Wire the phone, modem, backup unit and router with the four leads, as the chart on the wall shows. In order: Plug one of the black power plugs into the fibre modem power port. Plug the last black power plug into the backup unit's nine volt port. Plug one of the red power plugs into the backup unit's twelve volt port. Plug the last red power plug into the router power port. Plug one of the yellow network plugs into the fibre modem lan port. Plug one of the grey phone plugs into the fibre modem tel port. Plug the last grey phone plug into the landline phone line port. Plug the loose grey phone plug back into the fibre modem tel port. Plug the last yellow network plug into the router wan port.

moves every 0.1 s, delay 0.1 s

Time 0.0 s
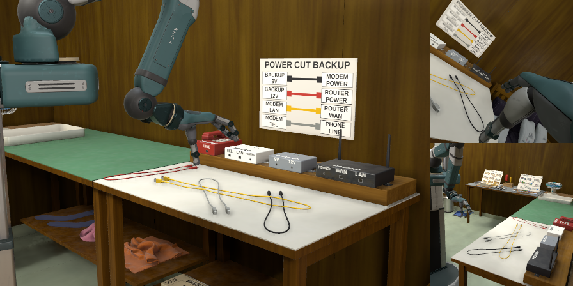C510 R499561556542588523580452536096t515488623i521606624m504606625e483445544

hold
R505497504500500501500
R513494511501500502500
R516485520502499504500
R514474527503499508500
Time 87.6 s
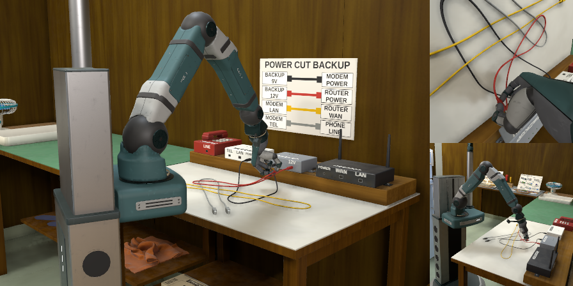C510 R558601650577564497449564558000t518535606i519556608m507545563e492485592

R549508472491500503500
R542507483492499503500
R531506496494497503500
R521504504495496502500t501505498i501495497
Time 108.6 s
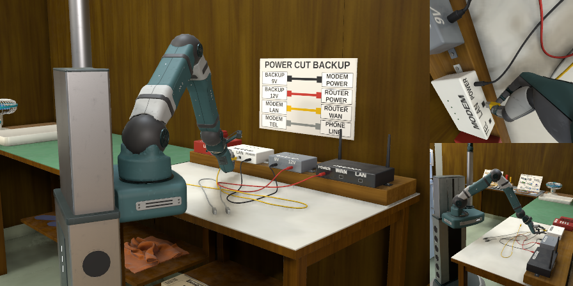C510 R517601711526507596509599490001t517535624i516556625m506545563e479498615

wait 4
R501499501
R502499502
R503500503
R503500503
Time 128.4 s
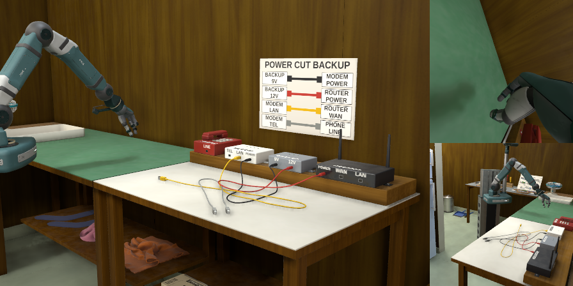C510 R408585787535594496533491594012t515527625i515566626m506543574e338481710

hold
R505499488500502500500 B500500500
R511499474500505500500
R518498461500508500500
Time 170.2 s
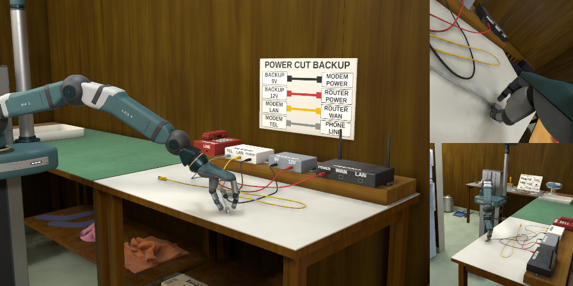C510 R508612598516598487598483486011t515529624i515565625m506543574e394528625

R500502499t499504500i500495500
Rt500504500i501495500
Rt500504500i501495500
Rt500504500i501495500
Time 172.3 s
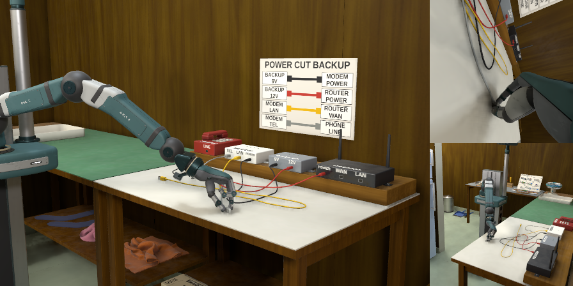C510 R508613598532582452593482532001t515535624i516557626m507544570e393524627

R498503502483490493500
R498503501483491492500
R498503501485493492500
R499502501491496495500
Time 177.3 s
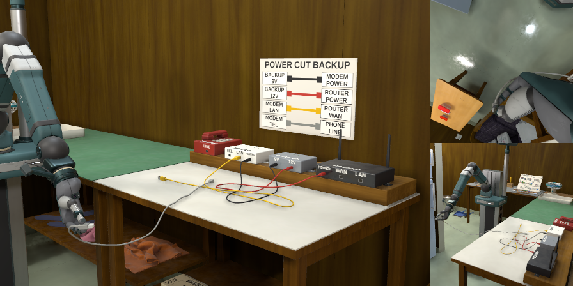C510 R424596511557513419503598517000t516537623i516557625m507545563e357496597

hold
B494500500
B482500501
B468500504
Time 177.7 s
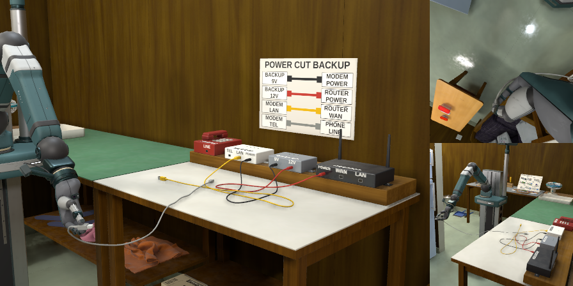C510 R422596513557513419503598517000t516537623i516557625m507545563e355496599

B455500506
B445499507
B439499507
B437499506
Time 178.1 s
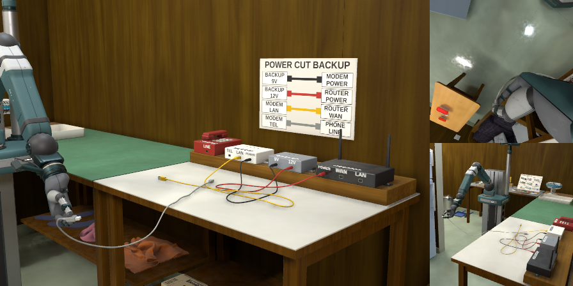C510 R410596530558513420503598517000t516537623i516557625m507545563e341496615

B440500504
B447500504
B458500504
B471500503
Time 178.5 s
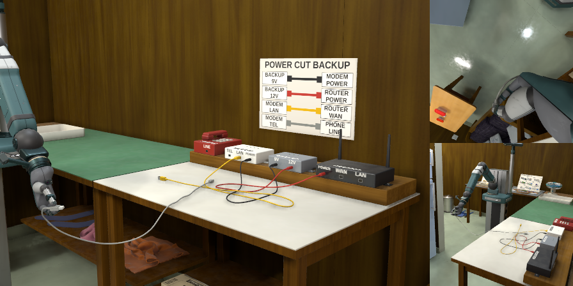C510 R395595548559512420503598517000t516537623i516557625m507545563e326496631

B486500501
R501501499 B496500503
B501500509
B501500518
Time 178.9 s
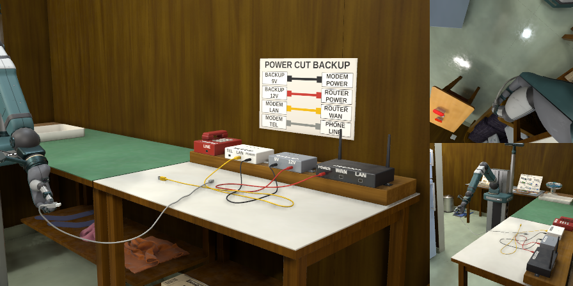C510 R395596552560513421502598517000t516537623i516557625m507545563e324496634

B500500527
R501500501500500500500 B500500536
B500500544
B500500552
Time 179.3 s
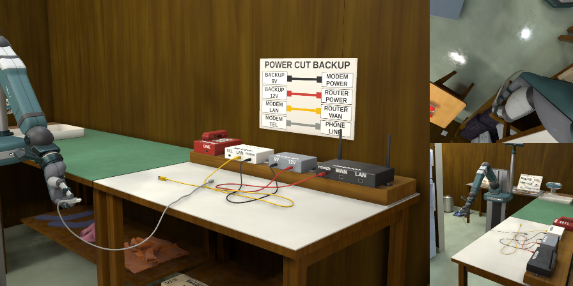C510 R408595565568513428501598518000t516537623i516557625m507545563e329496640

R500500500 B500500559
B500500565
B500500570
B500500576
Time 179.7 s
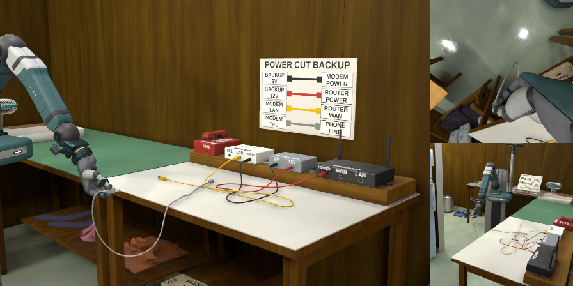C510 R429596592580513441497598517000t516537623i516557625m507545563e338496652

R500500501 B500500580
B500500583
B500500585
B500500586
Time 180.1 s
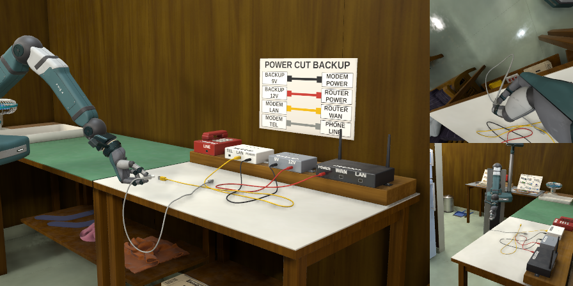C510 R448596633592513462493598516000t516537623i516557625m507545563e345496669

B500500587
R500499501 B500500587
B500500585
B500500583
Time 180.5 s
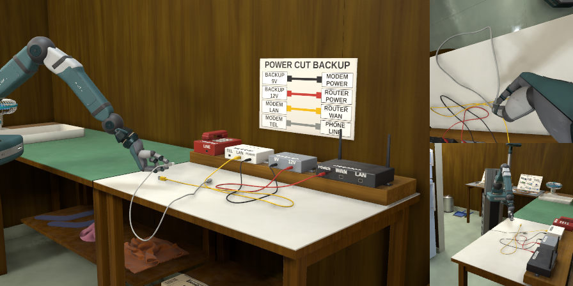C510 R457595679598513486489598514000t516537623i516557625m507545563e348496689

B500500579
R500500500 B499500575
B499500571
B500500565
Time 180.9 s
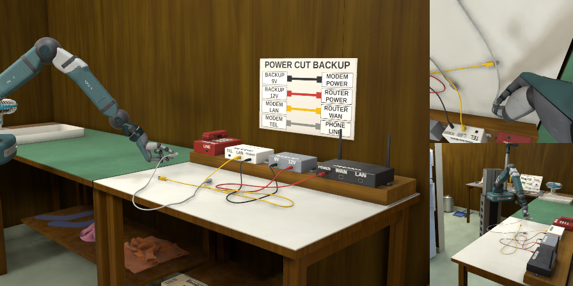C510 R455595721599513507487598512000t516537623i516557625m507545563e346496706

R500500499 B500500558
B500500551
B500500544
B500500536
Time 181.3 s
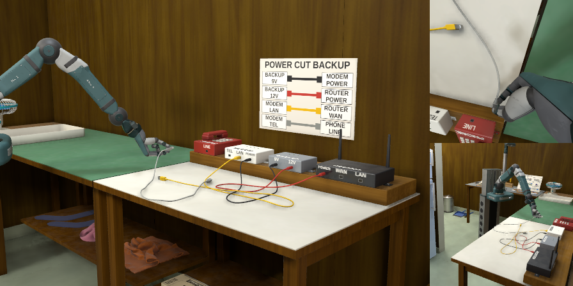C510 R448595748597512522485598509000t516537623i516557625m507545563e343496718

R501500500 B500500527
B500500518
R500500499 B500500509
hold
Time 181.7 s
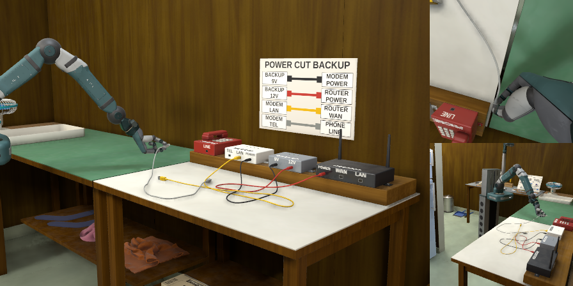C510 R445595759595513528485598508000t516537623i516557625m507545563e342496722

R500500499
hold
hold
R501500498
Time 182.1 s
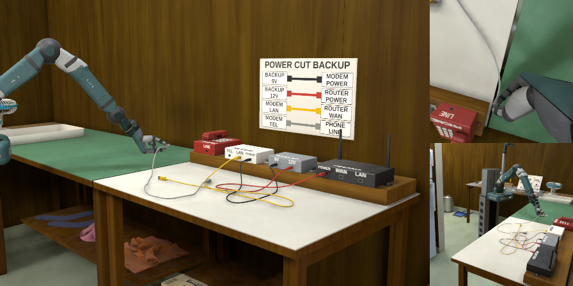C510 R445595758595512528485598508000t516537623i516557625m507545563e342496722

R506500491500502500500
R513500482500504500500
R520500472500506500500
R525500465500507500500
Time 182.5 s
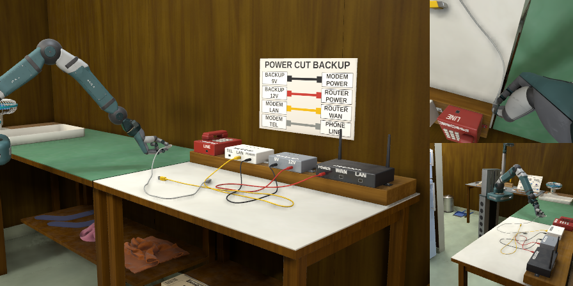C510 R450596751596512523485598509000t516537623i516557625m507545563e344497719

R532501462500507500500
R537503462500508500500
R542505465500507500500
R544506470500506500500
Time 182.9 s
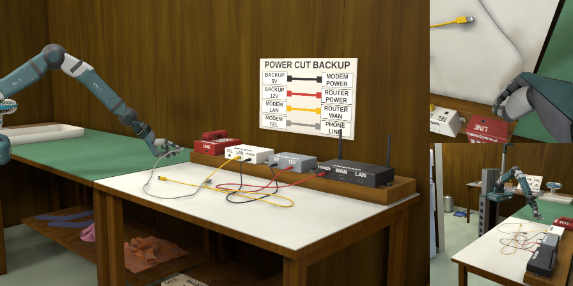C510 R464597736598513513486598511000t516537623i516557625m507545563e351504714

R541507483500504500500
R535507496
R525505505
R516504508500499499500
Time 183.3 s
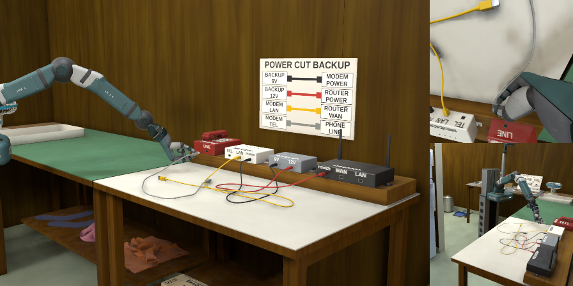C510 R479599733599513510486598511000t516537623i516557625m507545563e358516713

R507502506
hold
hold
hold
hold
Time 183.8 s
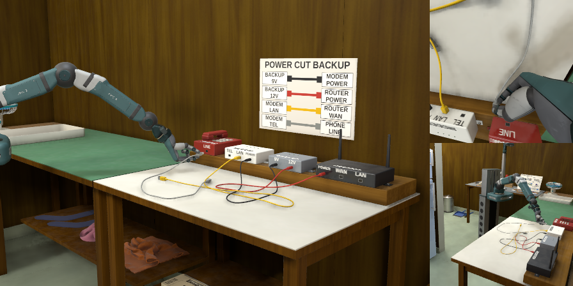C510 R481600735599512511487599511000t516537623i516557625m507545563e359519714

hold
hold
R500500501
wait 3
R501500504500499501500t501514495i503483494
R502500509t501515495i503483493
R502500513499498502500
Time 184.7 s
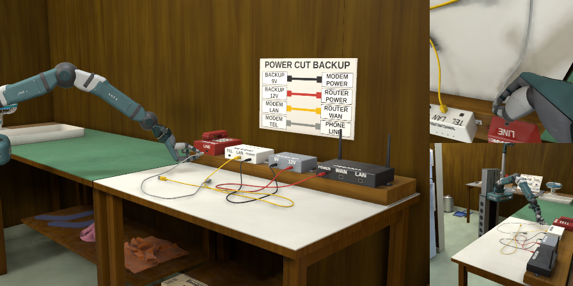C510 R481600736598513511486598511000t516536624i516557625m507545563e359519715

R503500516499497502500
R503500519499497502500
R504500519499497502500
R504500517499497502500
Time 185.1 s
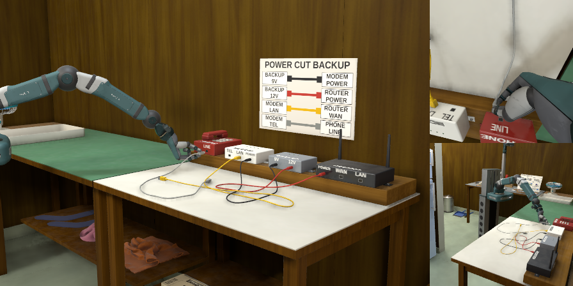C510 R483600744598516515482598509000t515536624i516556625m507545563e360523717

R504500514499497501500
R504500510
R504499507
R502500503
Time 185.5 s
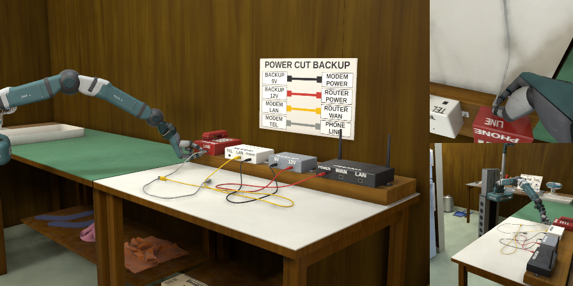C510 R484600748597517517481598507000t515536624i516556625m507545563e361526719

hold
hold
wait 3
R501500500
hold
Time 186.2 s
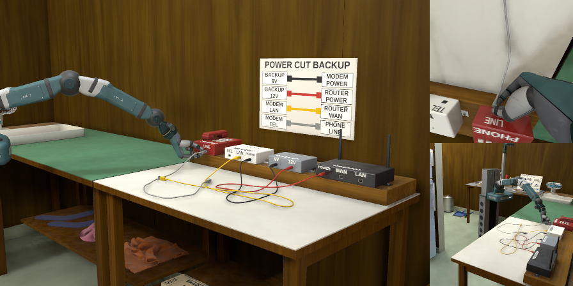C510 R485600748597517517481598507000t515536624i516556625m507545563e361527719

R502500501t502517494i503485494
R503499502
R503500503
R504500503
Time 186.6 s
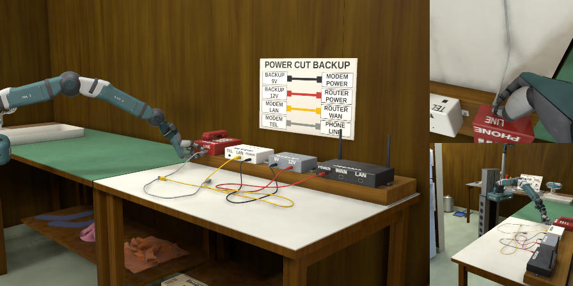C510 R485600749597517517481598507000t516536624i517556625m507545563e361528720

R504500504
R500501500
R500501500
hold
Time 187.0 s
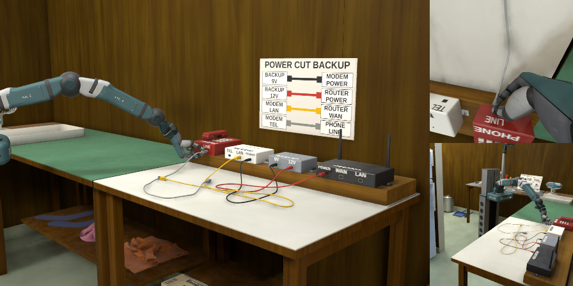C510 R485600749597517517481598507000t516536624i517556625m507545563e361528720

hold
hold
hold
R500500500
hold
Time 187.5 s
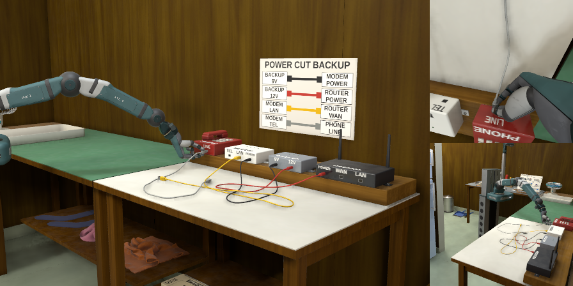C510 R485600749597517517481598507000t516536624i517556625m507545563e361528720

R500501500
hold
hold
R500500500
hold
